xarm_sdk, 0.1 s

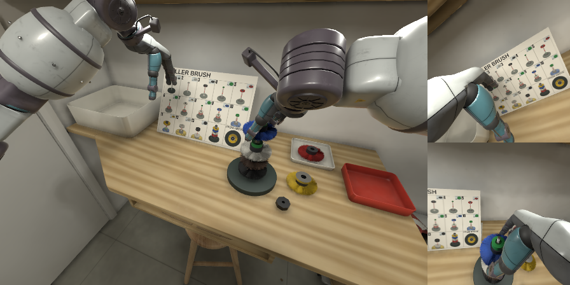R 698 -5 986, 22 37 -91, 87 -50 0, 58, tips 22 4 154, 21 111 155, 9 54 80. L 791 340 1039, 0 0 -100, -100 0 0, 119, tips 22 14 152, 30 -130 154, 6 -130 154. Camera 261 22 1249, 77 20 -60, 25 -97 0
right.set_servo_cartesian([698.0, -5.1, 986.4, 179.7, -25.1, 60.1])
right.set_gripper_position(412)
right.move_thumb(21.9, 4.5, 153.9)
right.move_index(21.3, 110.6, 155.0)
right.move_middle(8.8, 54.4, 79.5)
left.set_servo_cartesian([790.8, 339.7, 1038.6, 180.0, 0.0, -90.0])
left.set_gripper_position(850)
left.move_thumb(21.5, 13.6, 151.9)
left.move_index(29.9, -129.6, 153.6)
left.move_middle(5.8, -130.1, 154.5)

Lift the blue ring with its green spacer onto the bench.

right.set_servo_cartesian([697.0, -5.3, 1033.5, 179.7, -25.1, 60.2])
right.set_gripper_position(305)
right.move_thumb(22.6, 24.8, 153.7)
right.move_index(23.5, 90.2, 155.1)
right.move_middle(8.8, 54.8, 78.8)
left.set_servo_cartesian([790.4, 339.8, 1038.9, 180.0, 0.0, -90.0])
